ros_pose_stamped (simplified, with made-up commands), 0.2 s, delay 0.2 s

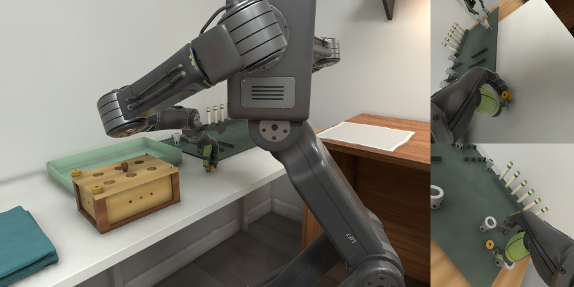R 49 -735 839, 0 0 -100, 98 -20 0, 35, tips 15 22 124, 24 72 125, 6 72 125, -10 40 66, -21 40 59. L 230 -211 777, -1 -2 -100, 22 98 -2, 18, tips 16 -31 124, 24 -66 126, 6 -62 125, -10 -43 56, -22 -42 51. Base. Camera -26 768 1192, 22 -92 -31, -97 -22 -3
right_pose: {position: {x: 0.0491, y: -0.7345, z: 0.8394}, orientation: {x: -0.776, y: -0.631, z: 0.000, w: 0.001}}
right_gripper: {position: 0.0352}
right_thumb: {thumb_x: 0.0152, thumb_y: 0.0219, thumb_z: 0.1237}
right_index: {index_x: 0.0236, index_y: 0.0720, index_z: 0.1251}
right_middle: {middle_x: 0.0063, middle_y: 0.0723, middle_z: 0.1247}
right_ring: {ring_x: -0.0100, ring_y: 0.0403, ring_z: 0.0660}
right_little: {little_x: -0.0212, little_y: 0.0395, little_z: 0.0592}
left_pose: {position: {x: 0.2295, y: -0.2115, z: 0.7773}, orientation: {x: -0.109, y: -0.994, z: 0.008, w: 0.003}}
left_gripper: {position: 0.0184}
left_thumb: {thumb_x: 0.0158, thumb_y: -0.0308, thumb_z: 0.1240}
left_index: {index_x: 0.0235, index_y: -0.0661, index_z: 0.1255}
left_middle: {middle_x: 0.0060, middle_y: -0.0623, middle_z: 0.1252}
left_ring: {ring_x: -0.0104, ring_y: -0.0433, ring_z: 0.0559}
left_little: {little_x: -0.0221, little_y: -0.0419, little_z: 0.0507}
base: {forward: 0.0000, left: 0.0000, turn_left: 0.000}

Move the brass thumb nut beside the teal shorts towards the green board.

right_pose: {position: {x: 0.0492, y: -0.7343, z: 0.8397}, orientation: {x: -0.776, y: -0.631, z: 0.000, w: 0.001}}
right_thumb: {thumb_x: 0.0153, thumb_y: 0.0218, thumb_z: 0.1238}
right_index: {index_x: 0.0237, index_y: 0.0717, index_z: 0.1251}
right_ring: {ring_x: -0.0101, ring_y: 0.0404, ring_z: 0.0656}
right_little: {little_x: -0.0209, little_y: 0.0395, little_z: 0.0592}
left_pose: {position: {x: 0.2293, y: -0.2114, z: 0.7781}, orientation: {x: -0.109, y: -0.994, z: 0.008, w: 0.003}}
left_gripper: {position: 0.0335}
left_thumb: {thumb_x: 0.0160, thumb_y: -0.0230, thumb_z: 0.1241}
left_index: {index_x: 0.0235, index_y: -0.0719, index_z: 0.1256}
left_middle: {middle_x: 0.0061, middle_y: -0.0714, middle_z: 0.1251}
left_ring: {ring_x: -0.0104, ring_y: -0.0428, ring_z: 0.0589}
left_little: {little_x: -0.0216, little_y: -0.0399, little_z: 0.0527}
base: {forward: 0.0000, left: -0.0001, turn_left: 0.000}
